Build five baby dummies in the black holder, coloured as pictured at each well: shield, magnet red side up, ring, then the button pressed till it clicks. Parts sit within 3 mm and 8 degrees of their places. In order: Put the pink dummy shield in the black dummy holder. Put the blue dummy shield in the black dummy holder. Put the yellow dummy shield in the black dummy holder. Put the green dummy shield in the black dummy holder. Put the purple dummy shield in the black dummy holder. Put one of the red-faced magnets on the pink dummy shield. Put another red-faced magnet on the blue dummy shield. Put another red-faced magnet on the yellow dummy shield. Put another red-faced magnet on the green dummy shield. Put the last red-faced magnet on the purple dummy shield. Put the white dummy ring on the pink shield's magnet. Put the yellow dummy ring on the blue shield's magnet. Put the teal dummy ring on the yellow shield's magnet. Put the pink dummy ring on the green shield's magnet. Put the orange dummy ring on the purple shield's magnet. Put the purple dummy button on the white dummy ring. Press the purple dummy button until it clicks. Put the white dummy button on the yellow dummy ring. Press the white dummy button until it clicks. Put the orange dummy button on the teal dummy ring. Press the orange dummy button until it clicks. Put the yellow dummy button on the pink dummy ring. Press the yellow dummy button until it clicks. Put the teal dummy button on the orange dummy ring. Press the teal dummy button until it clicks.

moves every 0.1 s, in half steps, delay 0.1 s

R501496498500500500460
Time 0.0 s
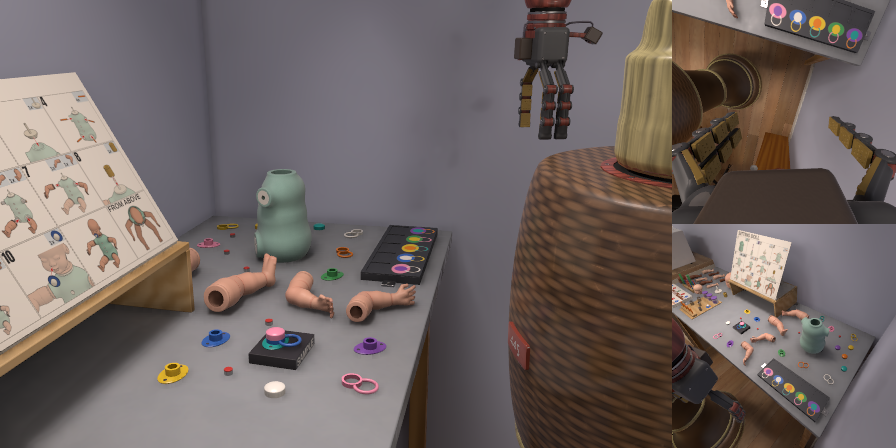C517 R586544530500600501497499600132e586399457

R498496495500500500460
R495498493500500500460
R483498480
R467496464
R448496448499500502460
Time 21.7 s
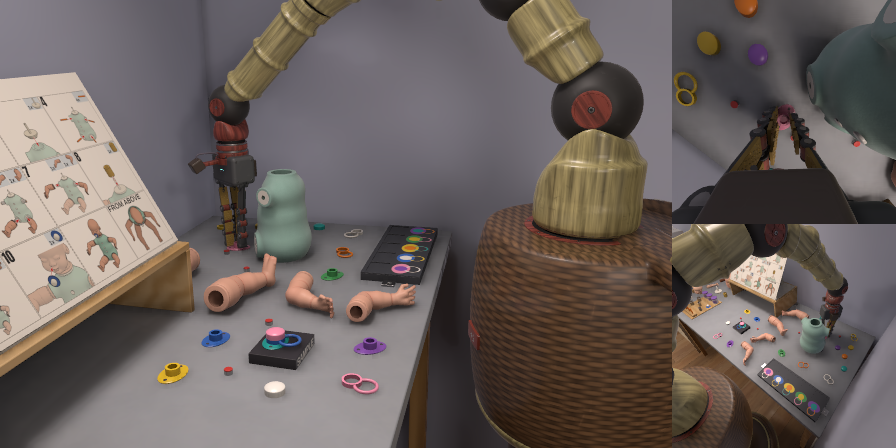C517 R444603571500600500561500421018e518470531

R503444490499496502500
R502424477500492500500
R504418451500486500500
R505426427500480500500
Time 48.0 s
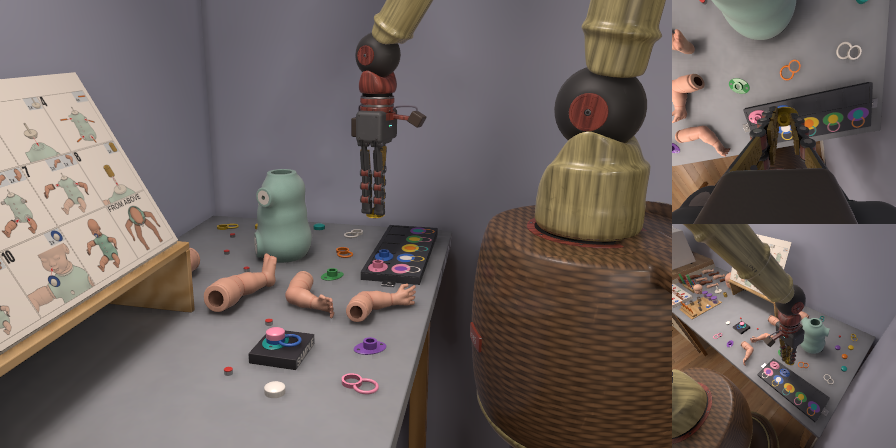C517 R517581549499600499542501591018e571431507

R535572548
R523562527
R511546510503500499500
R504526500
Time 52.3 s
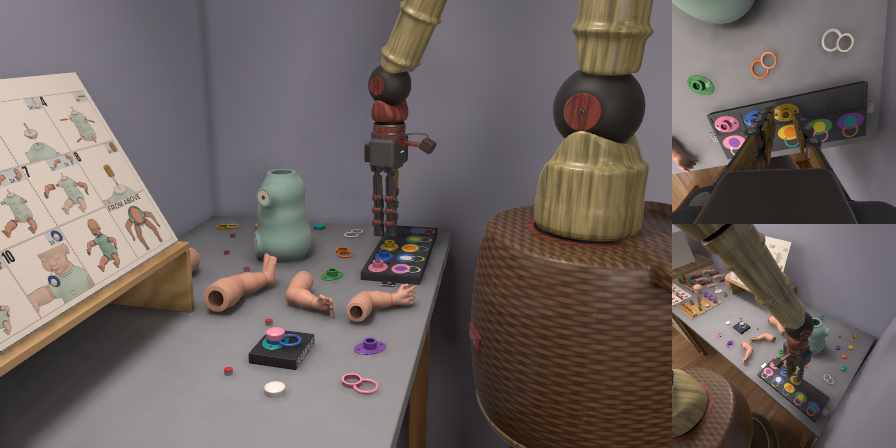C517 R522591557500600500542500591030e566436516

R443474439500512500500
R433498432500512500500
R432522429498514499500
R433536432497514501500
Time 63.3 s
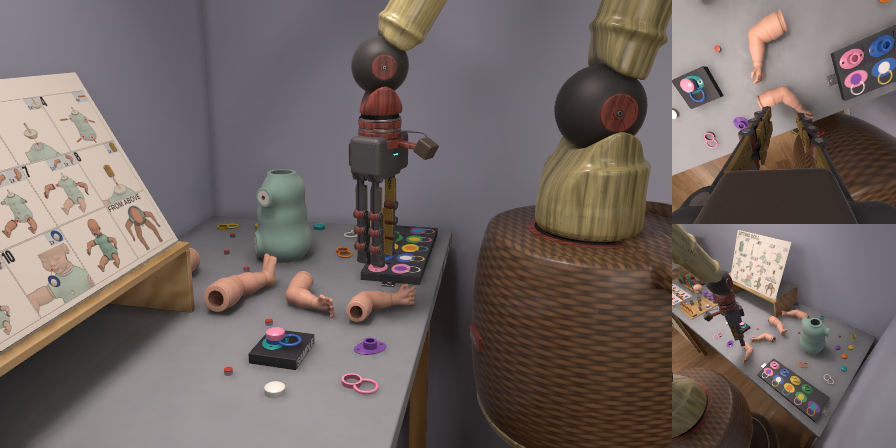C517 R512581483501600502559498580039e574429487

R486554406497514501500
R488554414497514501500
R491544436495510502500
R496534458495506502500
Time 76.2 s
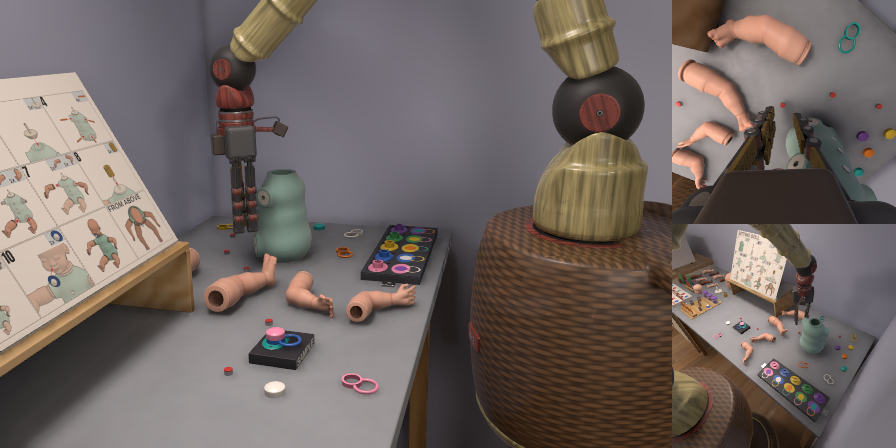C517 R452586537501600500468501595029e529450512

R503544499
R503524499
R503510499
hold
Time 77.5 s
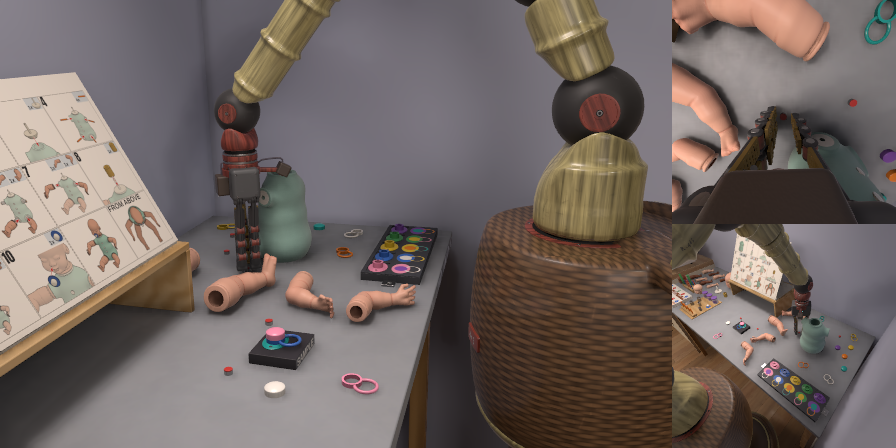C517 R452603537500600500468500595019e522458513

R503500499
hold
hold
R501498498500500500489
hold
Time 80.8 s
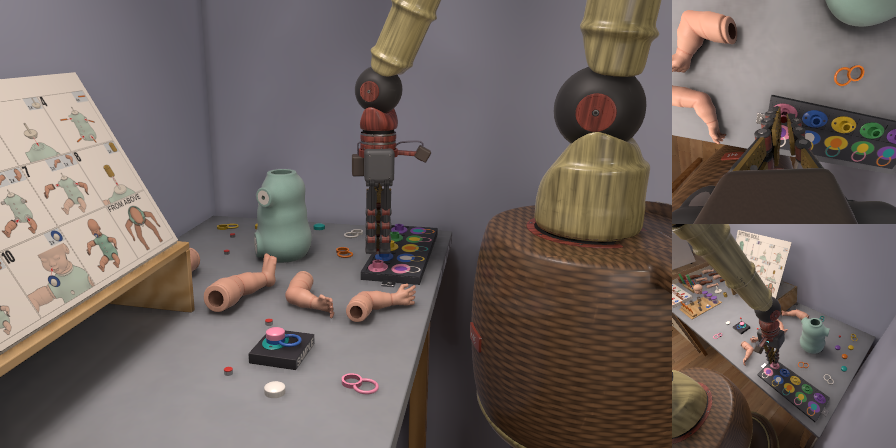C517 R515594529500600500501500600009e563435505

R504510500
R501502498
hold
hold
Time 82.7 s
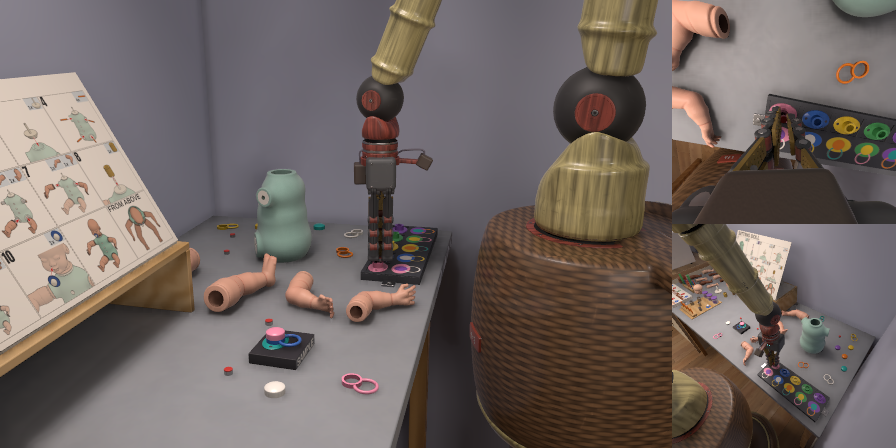C517 R516597529500600500502500600009e561436506

R498500499
R500502500
R501502498
R503502499
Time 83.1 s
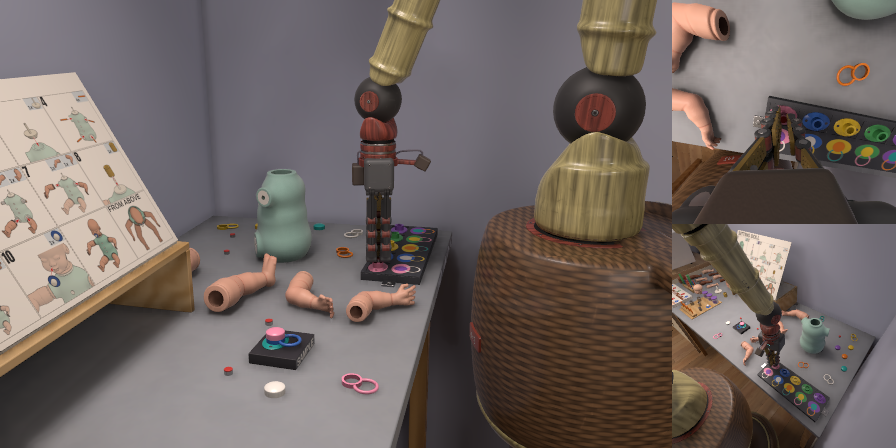C517 R515597529500600500502500600009e560437507

hold
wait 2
R500498500500500500509
hold
hold
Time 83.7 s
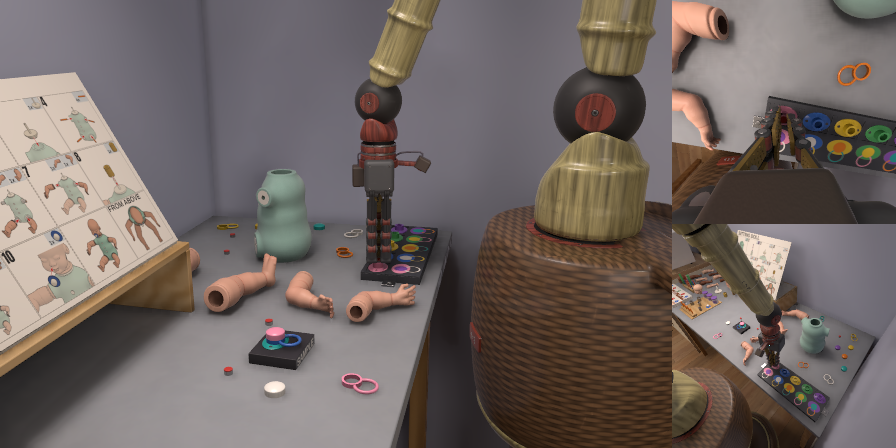C517 R515598529500600500502500600009e560437507

R503496499
hold
hold
hold
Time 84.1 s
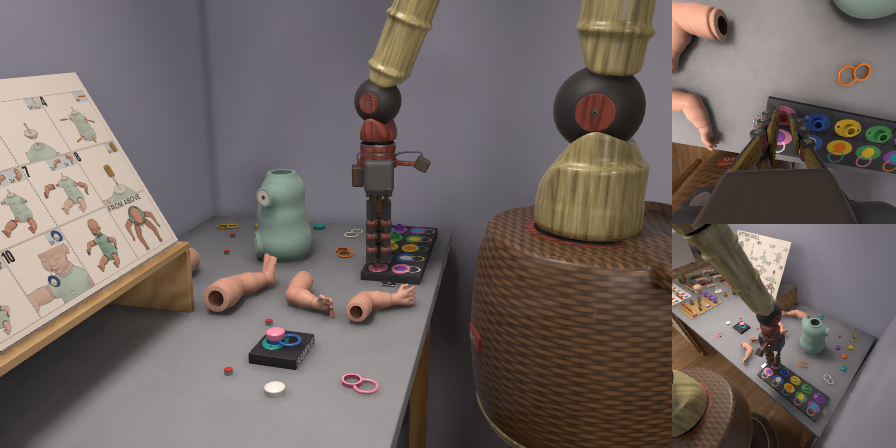C517 R515598529500600500502500600018e560437507

hold
R502486501
R500472500500500500510
R494446504500502500500
R483422507500506500500
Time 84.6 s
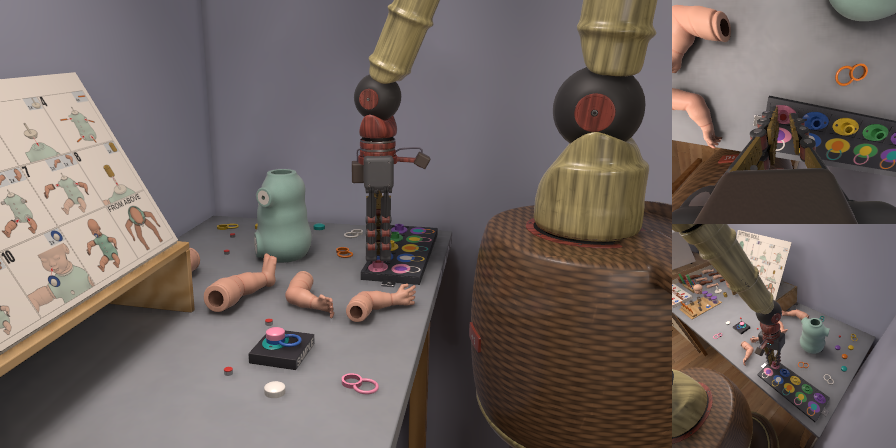C517 R515595529500600500502500600018e562436506

R461412517500514500500
R441414525500518500500
R427420531500522500500
R421424535500524500500
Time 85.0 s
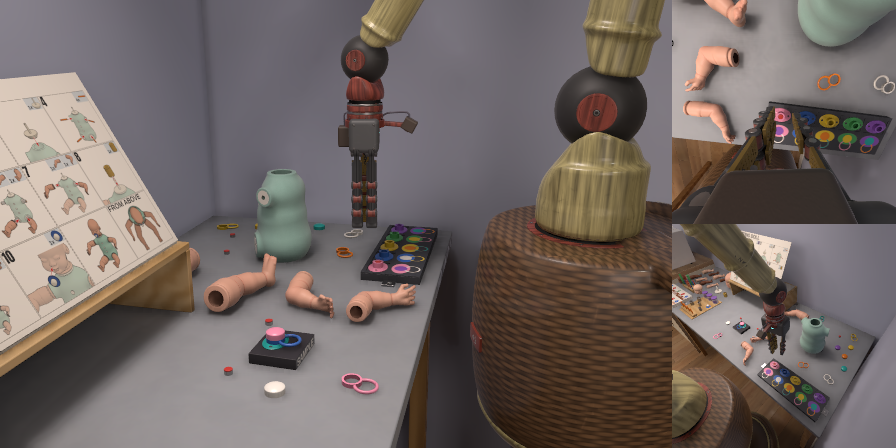C517 R507578533500600500510500599028e568430502

R421426535500526500500
R421428535500526500500
R418436536500526500500
R410448539500528500500
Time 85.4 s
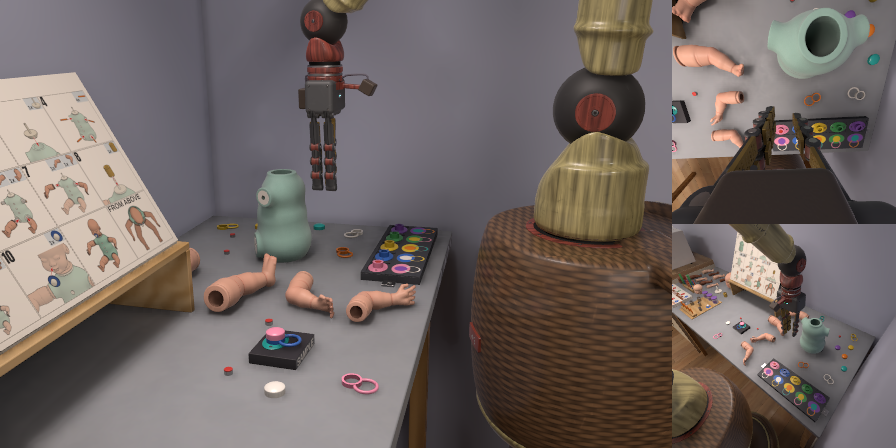C517 R490563540500600500529500596028e564429504

R405468540500530500500
R402486541502530501500
R402496541501532503500
R404498542501532503500
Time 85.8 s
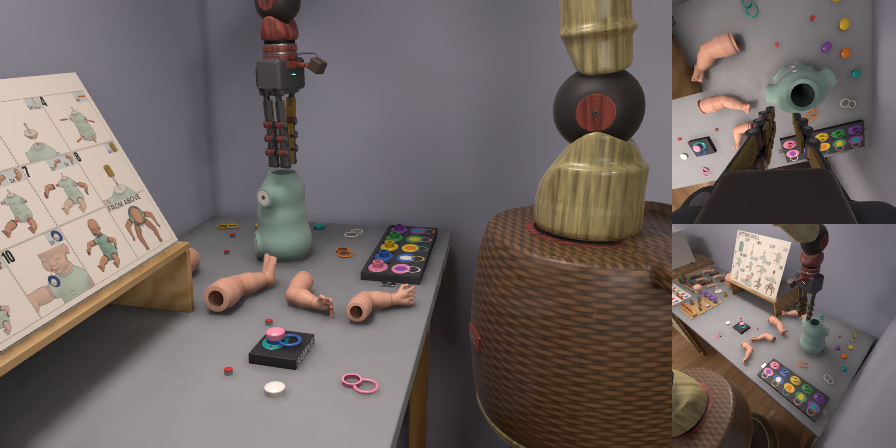C517 R469555549501600500549499587028e551434510

R404500542501530503500
R407508539501530503500
R422532533502526501500
R439556526502520501500
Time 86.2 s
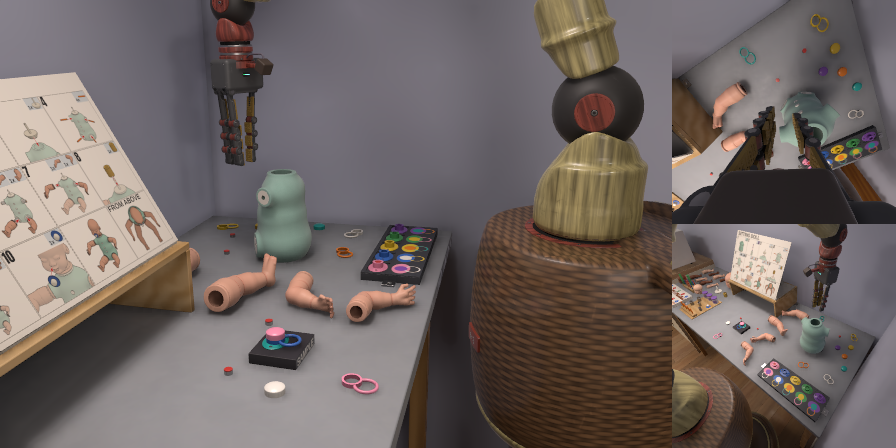C517 R448556559501600500568500573028e535444518

R463576516501512503500
R484584506
R500588500501502503500
R505588498
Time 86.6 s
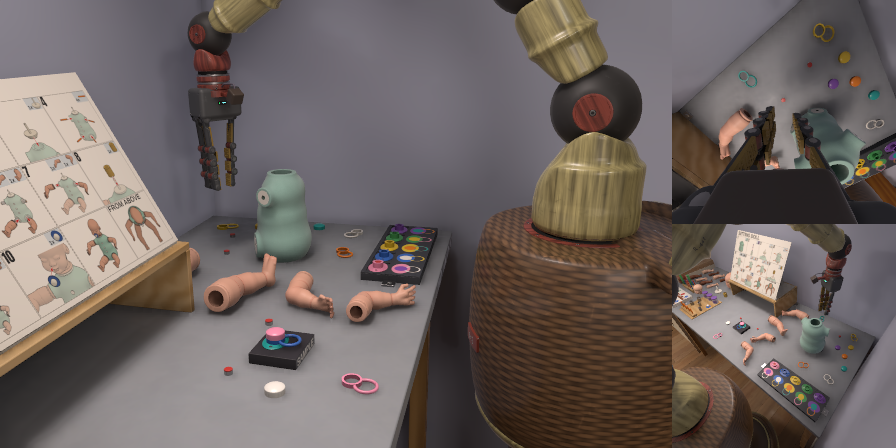C517 R438572563501600499575500566028e523455523

R505586498
R504578497
R504564497
R503544499
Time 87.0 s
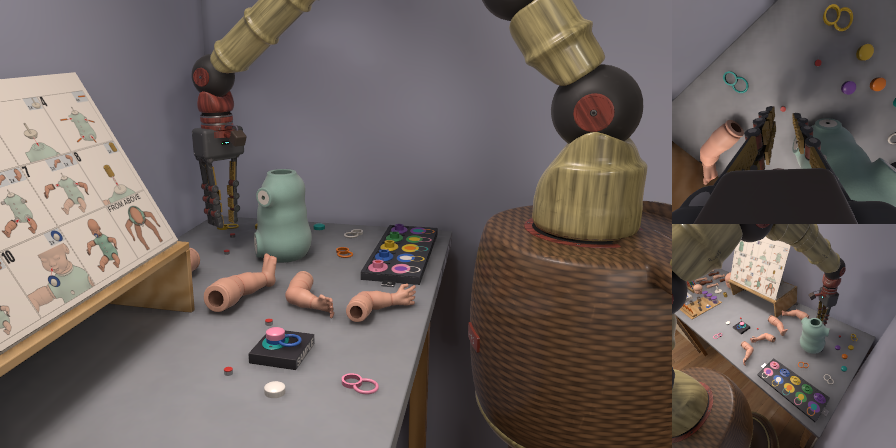C517 R438591563501600500575500566028e518464525

R504524497
R504508497
R501500498
R501498498
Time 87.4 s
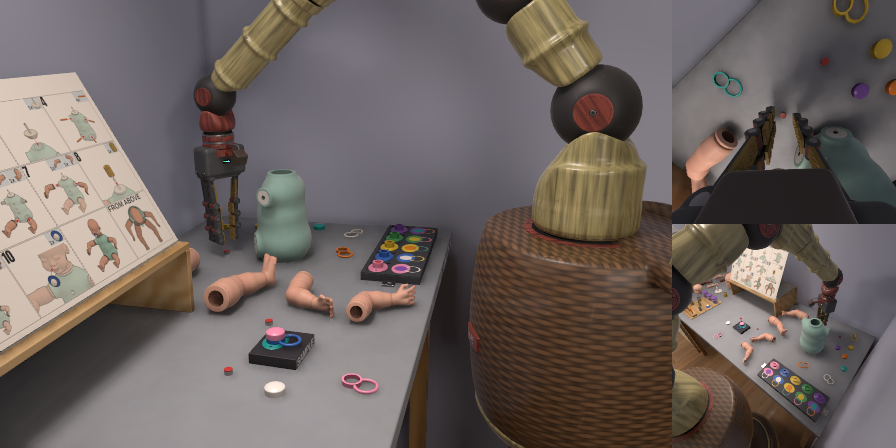C517 R438598563500600500575500566028e516467526

hold
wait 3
R504494497
hold
hold
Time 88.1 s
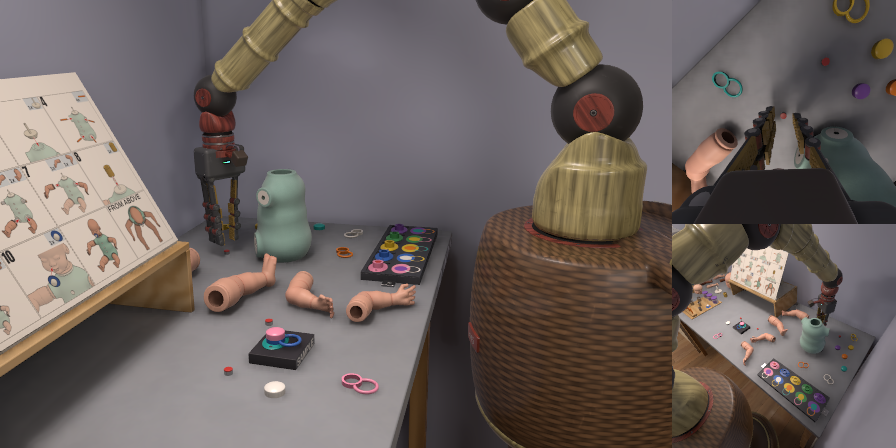C517 R438598563500600500575500566028e516467526

hold
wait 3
R504502497502500501491
R504508495
R503516493500500500500
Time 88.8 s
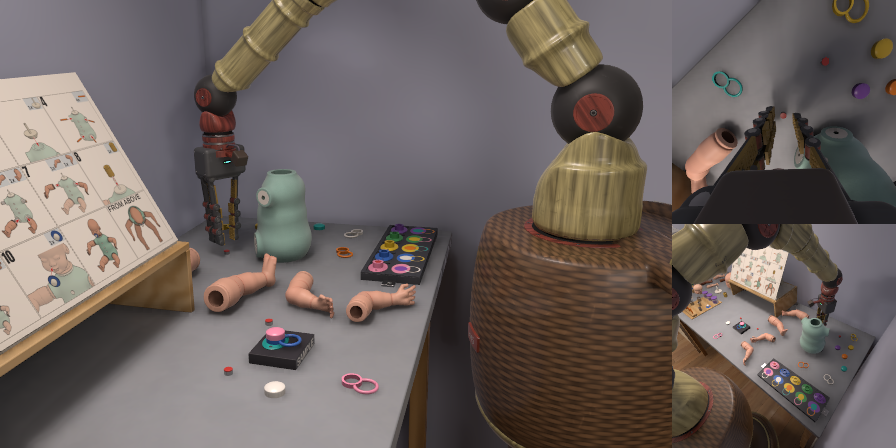C517 R438598563500600500575500566028e516467526

R503518495
R504518497
R504512497
R504504497
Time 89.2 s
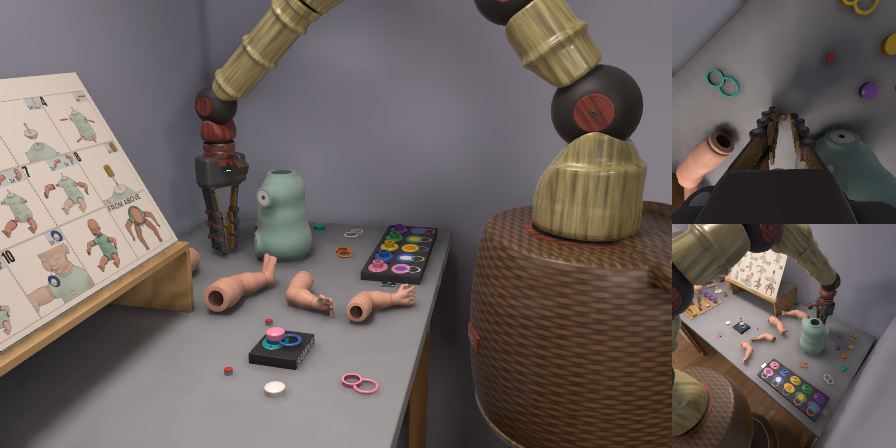C517 R439603562500600500575500566019e515469526

R502500496
hold
hold
R503496499
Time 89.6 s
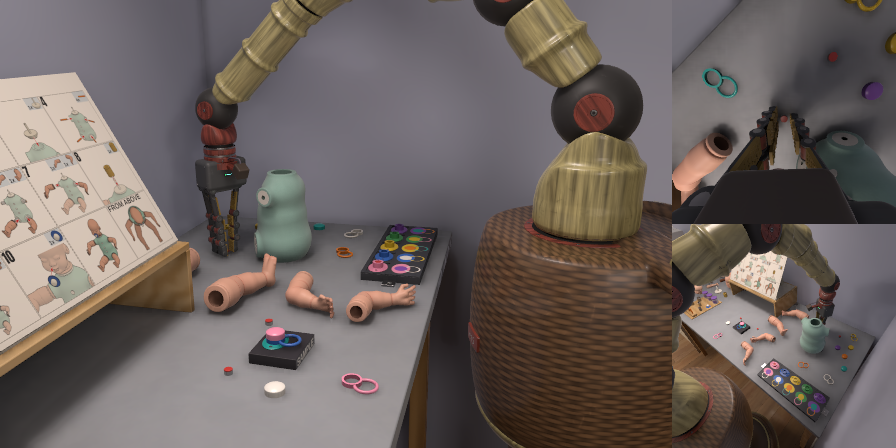C517 R439604562500600500575500566019e515470526

hold
R503496499500500500488
hold
hold
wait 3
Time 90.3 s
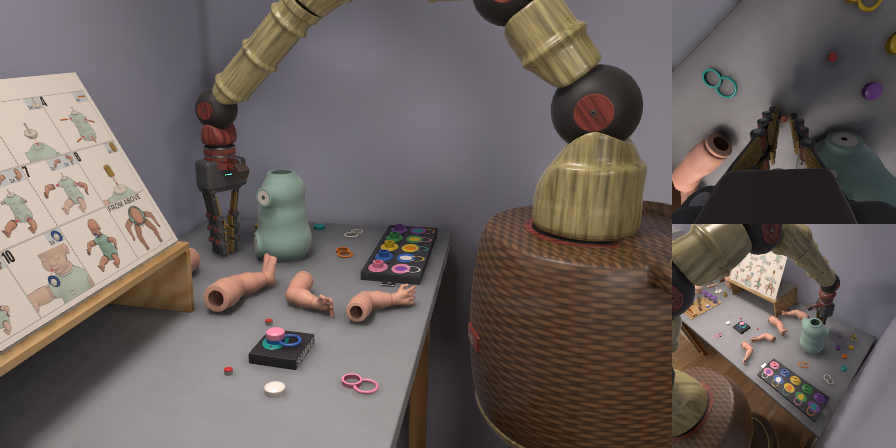C517 R439604562500600500575500566015e515470527

hold
hold
hold
hold
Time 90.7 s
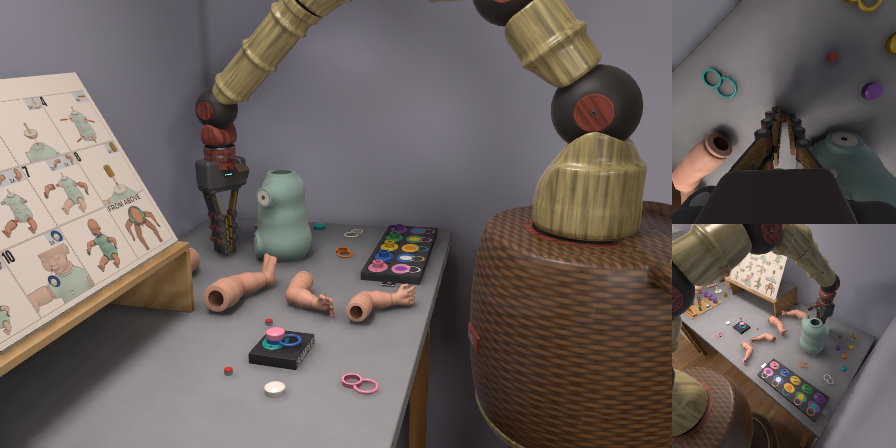C517 R439604562500600500575500566009e515470527

R503484499
R503470499
R501444498
R502424496
R502410496
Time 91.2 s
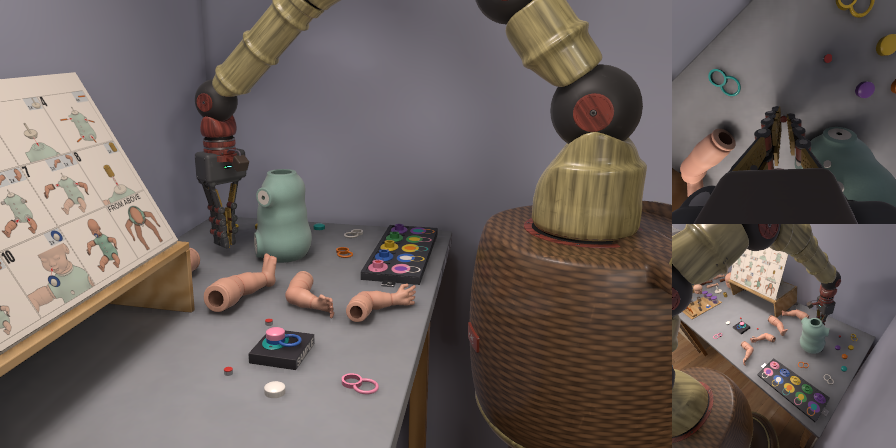C517 R439598562500600500575500566009e516467526

R507408495
R517408484500498500500
R528410469500496500500
R544414455500492500500
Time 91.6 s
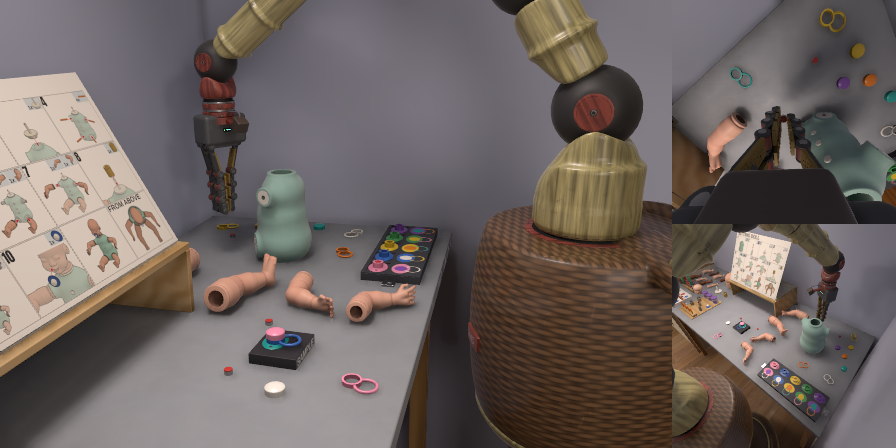C517 R440579561500600500575500566009e523456522

R557418448499490497500
R565424445499490497500
R571432446498492499500
R581446448498490499500
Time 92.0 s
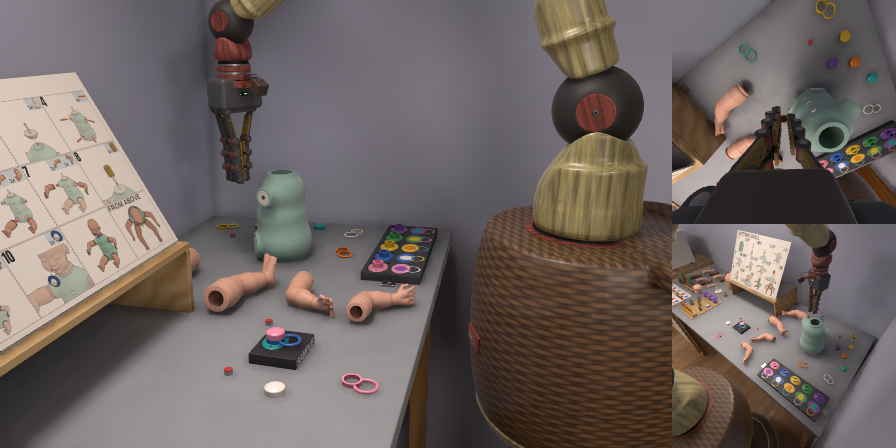C517 R451562550499600501571500571009e537442514

R591460451499488497500
R598478459499488497500
R602496465499488497500
R603520476499488497500
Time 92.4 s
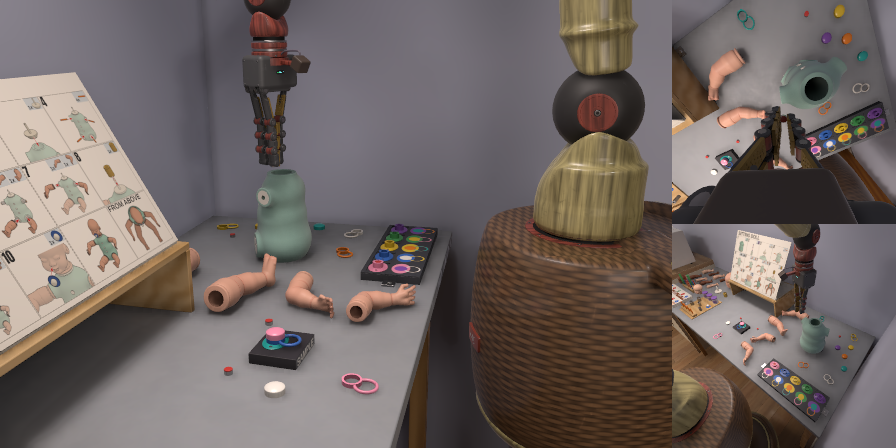C517 R467554541499600500565500576009e555431506

R598538485500490500500
R594554494498490499500
R589562503499490497500
R586566511501490498500
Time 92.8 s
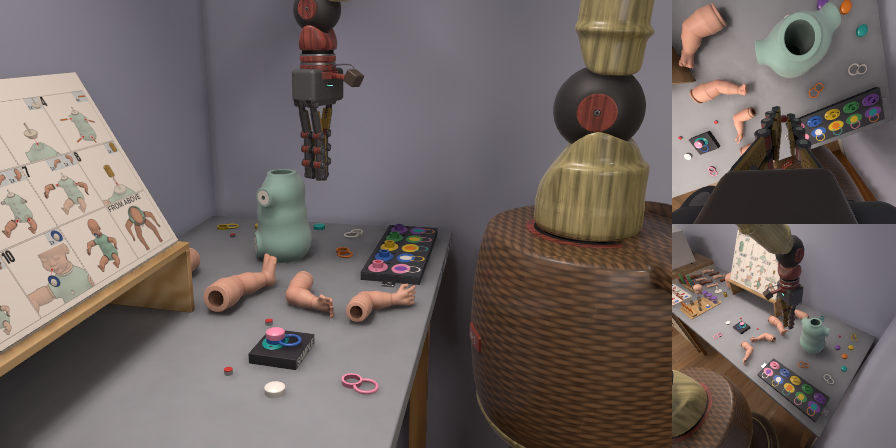C517 R491561537499600500558500581009e567428502

R584568514501490498500
R582568518500492500500
R578570522500492500500
R566572521501492498500
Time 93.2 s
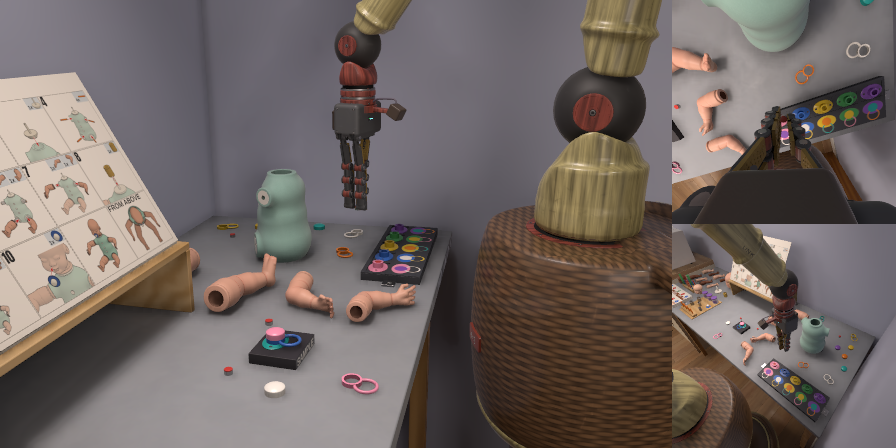C517 R509577540500600500552500585009e569430504

R549572517501494498500
R529560510
R512544503
R504524500
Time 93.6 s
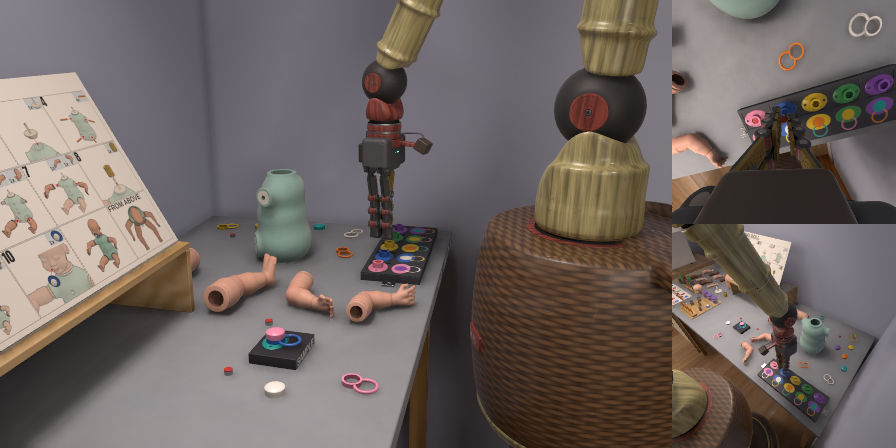C517 R519591543500600499549501587009e565435511

R503510499
hold
hold
hold
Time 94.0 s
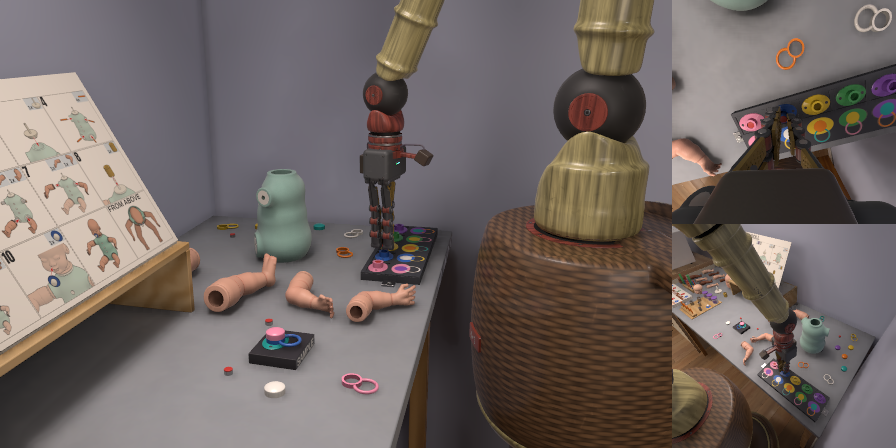C517 R519596544500600500549500587009e562437513

hold
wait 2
R501500498
R501502498
R501504498
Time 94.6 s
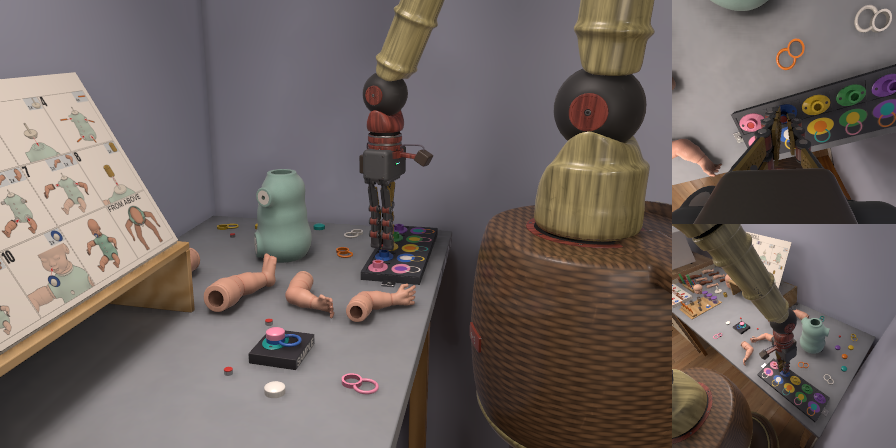C517 R519596544500600500549500587009e562437513

R503502499
R503502499
R503502499
hold
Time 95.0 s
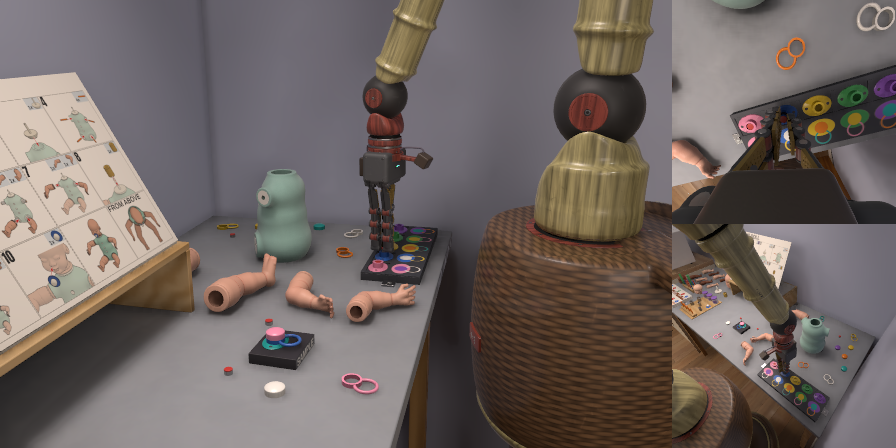C517 R519598544500600500549500587009e561438513

hold
hold
R501498498502500501509
hold
hold
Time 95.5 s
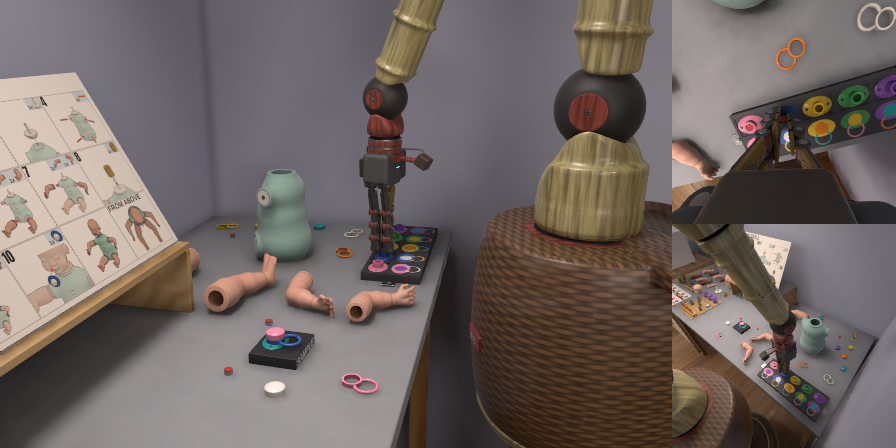C517 R519598544500600500549500587009e561438514

R503496499
hold
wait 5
R500498500
hold
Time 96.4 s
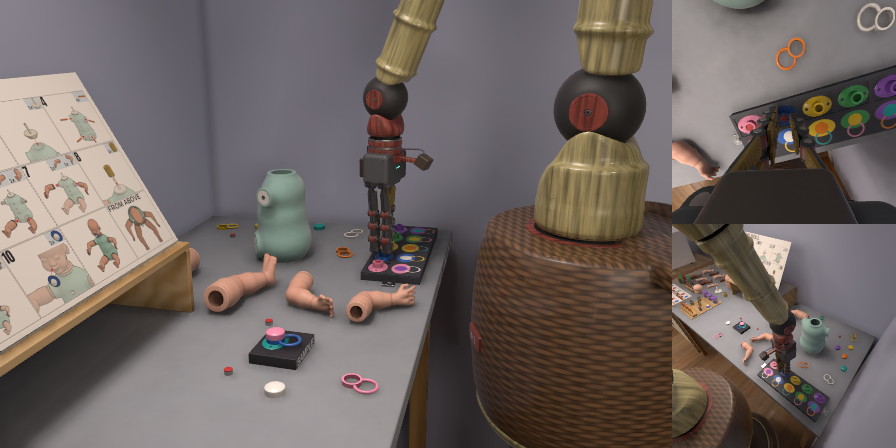C517 R519598544500600501549500587018e561438513

hold
hold
R503486499
R502472501500500500510
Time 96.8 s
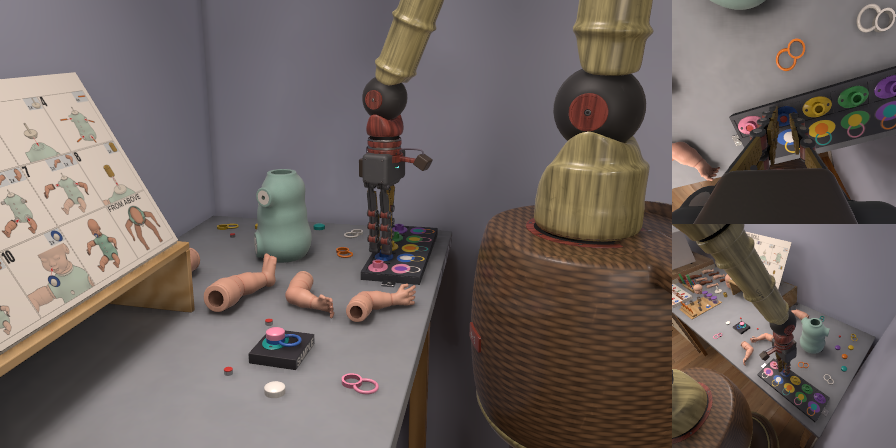C517 R519598544500600501549500587018e561438514

R495444506
R487422514
R473414529
R457416543
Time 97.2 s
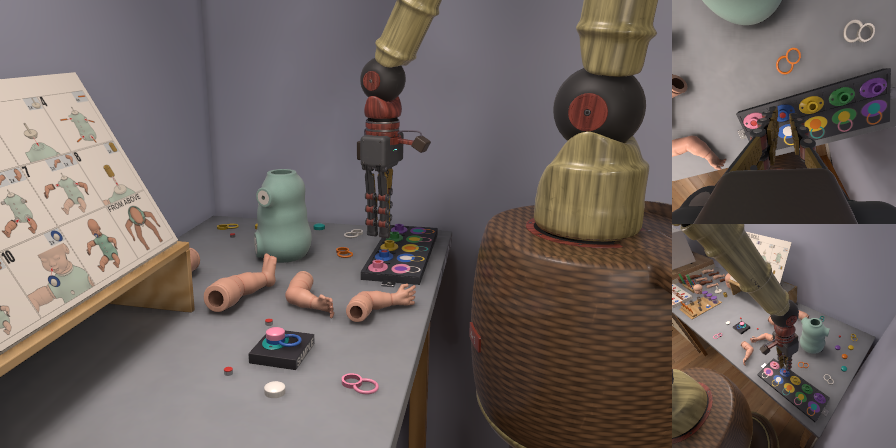C517 R517588546500600501549499587018e567433510

R442420554
R436424558
R435426555
R434426553
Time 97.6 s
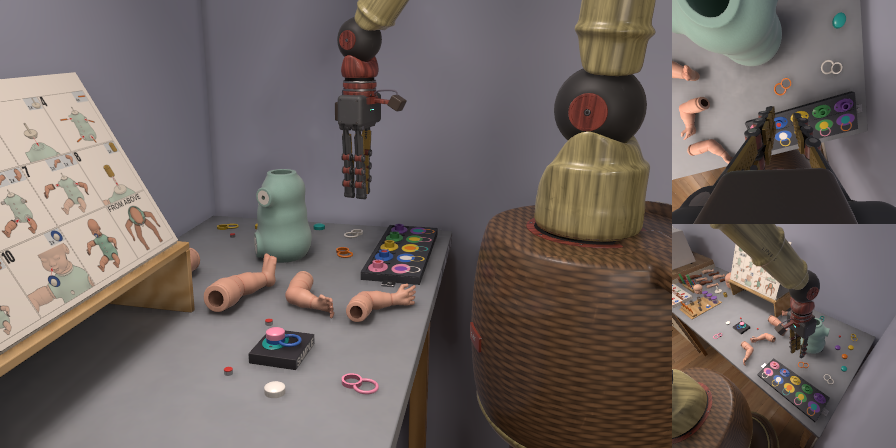C517 R506571556500600500549500587028e568430510

R429434554
R422448555
R414468554
R410484552499498502500
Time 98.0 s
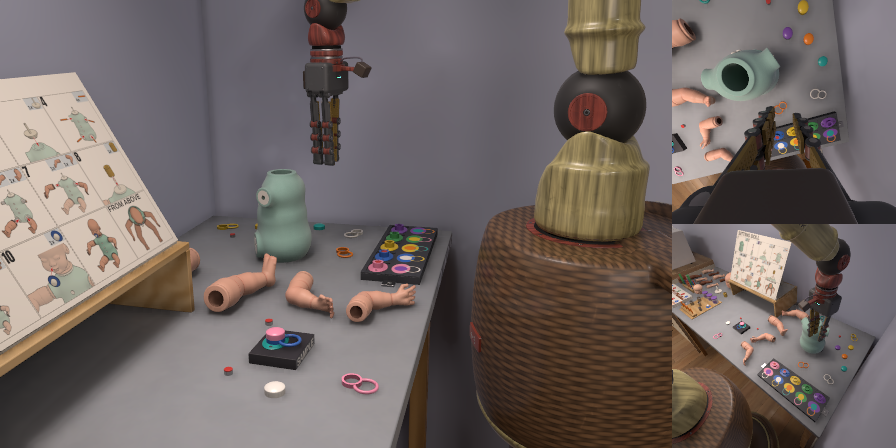C517 R493558567500600500549499587028e561432515

R407494550
R405498545
R405506540
R405516536
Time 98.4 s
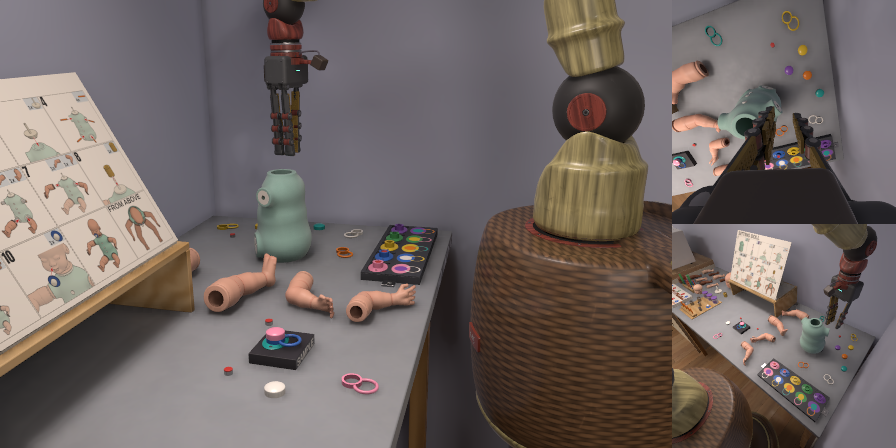C517 R470556580501600499548500588028e546440525

R409536531
R414554527
R423570521
R434578517
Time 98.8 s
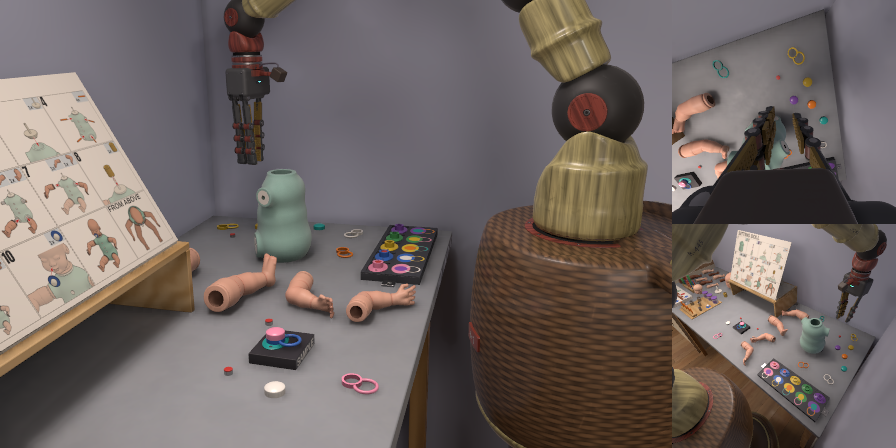C517 R449563588501600499548500588028e530454533

R455584509
R474586503
R491584500
R501578498
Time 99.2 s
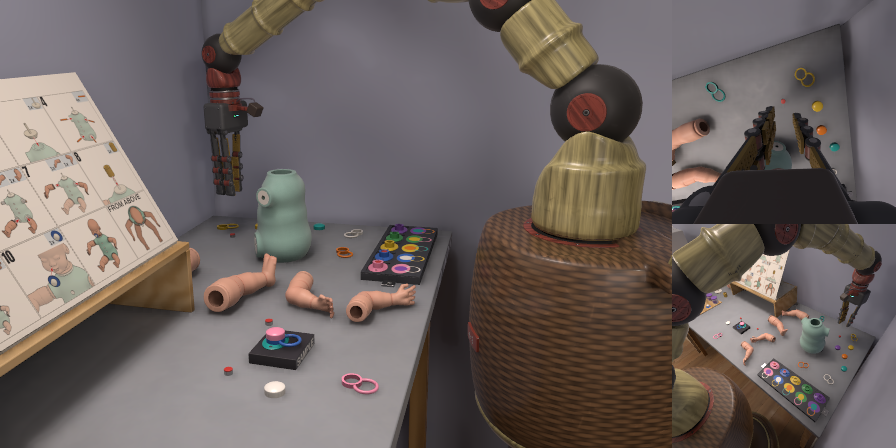C517 R438582591501600499548500588028e519469538

R504564497
R504546497
R504526497502500501500
R504510497
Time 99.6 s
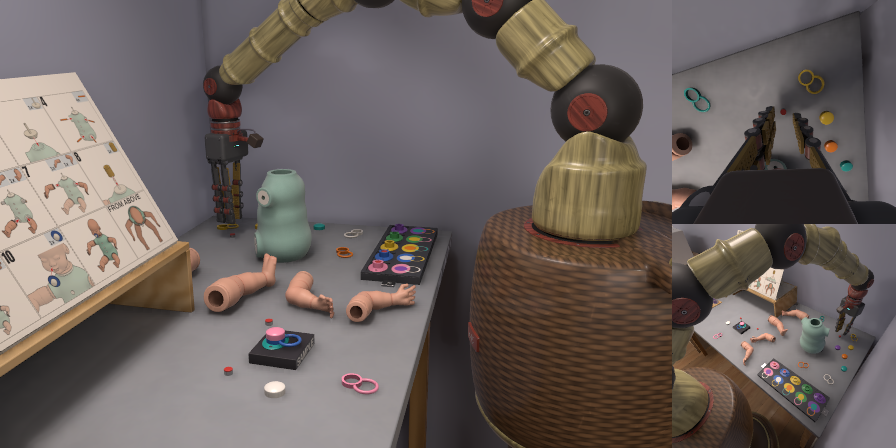C517 R438596591500600500548500588028e516476540

hold
hold
hold
R501502498500500500491
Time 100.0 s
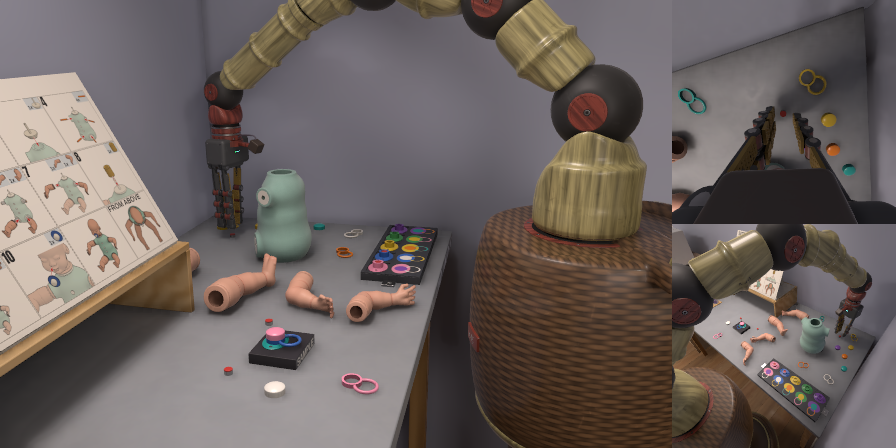C517 R438598591500600500548500588028e516477540

R502508496
R504516497
R504520497
R504518497
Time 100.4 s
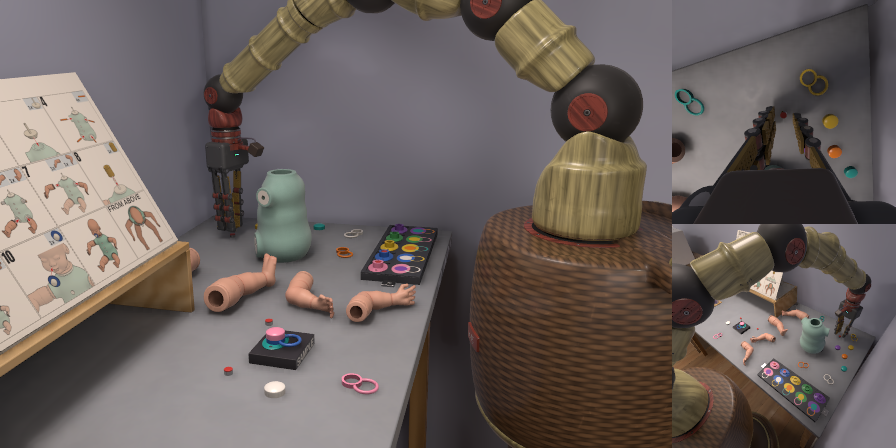C517 R438600590500600500548500588028e515478541

R502512496
R502504496
hold
R503496499
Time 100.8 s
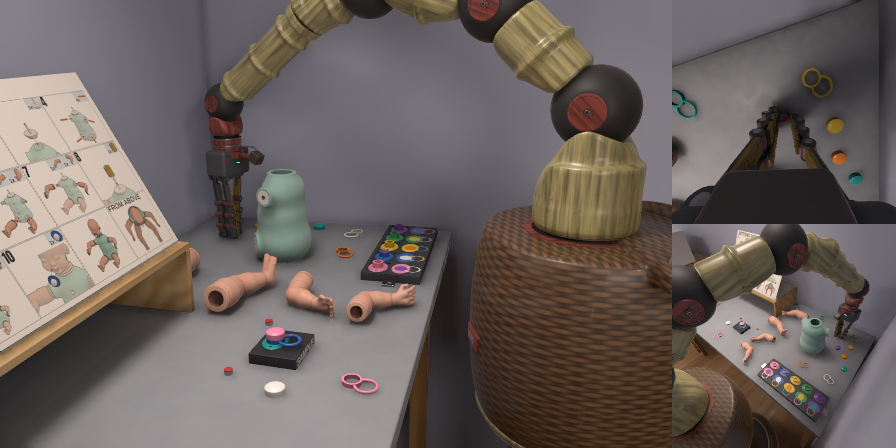C517 R438604590500600500548500588019e514480541

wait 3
R504496497500500500488
hold
hold
R501494498
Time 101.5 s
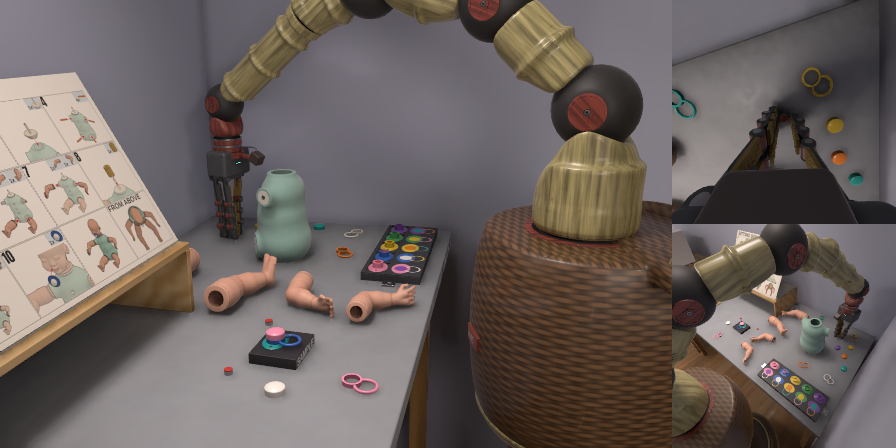C517 R438604590500600500548500588018e514480541

hold
hold
hold
hold
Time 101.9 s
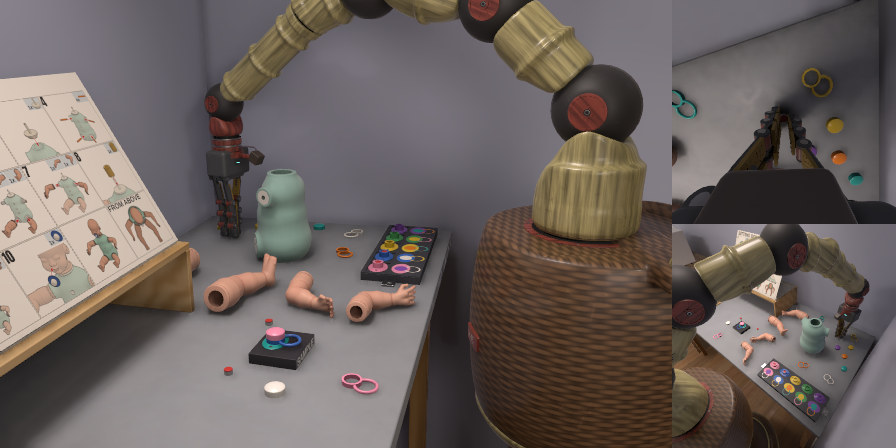C517 R438604590500600500548500588010e514480541

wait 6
R504486497
R504472497
R503446499
R505426498
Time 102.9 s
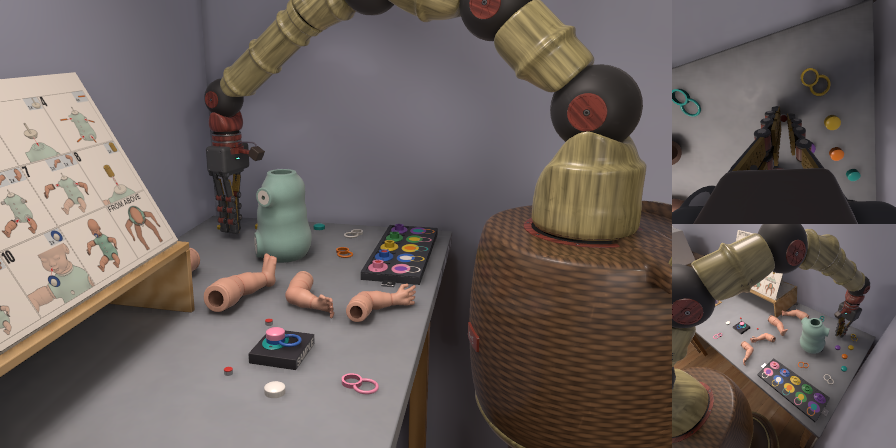C517 R438602590500600500548500588010e515478541

R513412500
R528410502
R547412508
R566418510
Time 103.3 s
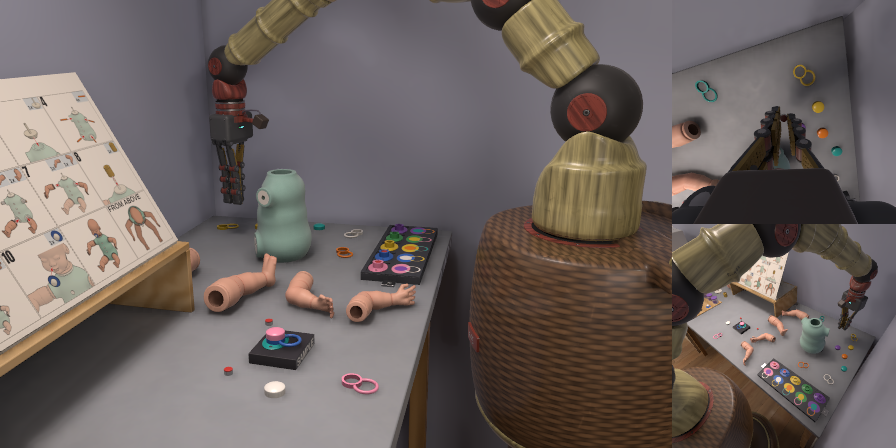C517 R442583591500600500548500588010e520468538

R578422509500498500500
R584428505
R591438500
R594448494499498497500
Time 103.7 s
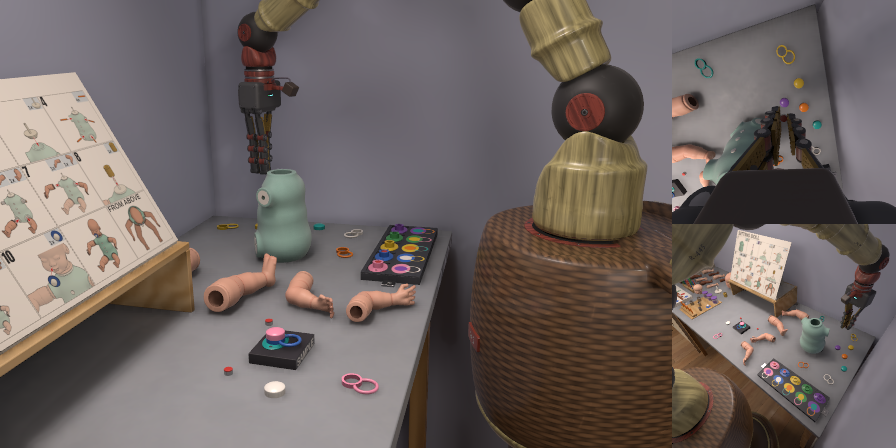C517 R456569593499600501547500588010e533453535

R599466488499496497500
R603482481
R604494473
R602496465500498500500
